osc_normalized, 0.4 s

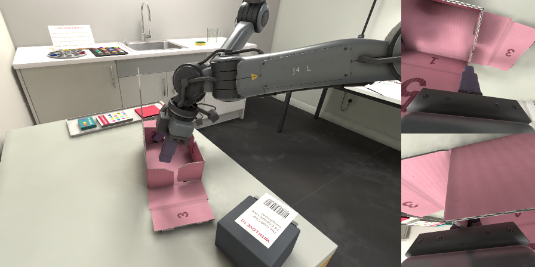R 368 -141 25, 60 3 -80, -5 100 0, 7. L 356 86 103, 32 -3 -95, -4 100 -5, 0. Base. Camera 379 541 441, -20 -83 -51, -98 22 4

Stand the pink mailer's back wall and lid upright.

[0.000, 0.000, 0.000, 0.000, 0.000, 0.000, 1.00, -0.076, 0.487, -0.087, -0.137, 0.081, -0.012, 1.00, 0.000, 0.000, 0.000]
